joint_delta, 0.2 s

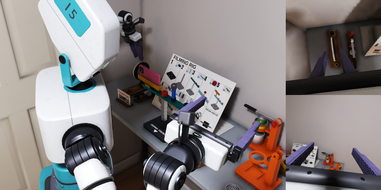R joints 23 58 52 122 -73 83 6, 382 -348 542, 80 59 -7, 58 -81 -11, 128. L joints 104 82 -95 57 -92 81 -3, 446 720 211, 28 11 -95, 38 -92 0, 38. Torso joints 393. Base. Camera 32 -885 976, 22 82 -53, 96 -27 -2

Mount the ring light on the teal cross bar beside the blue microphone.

L494498498499502491501500 B500500500
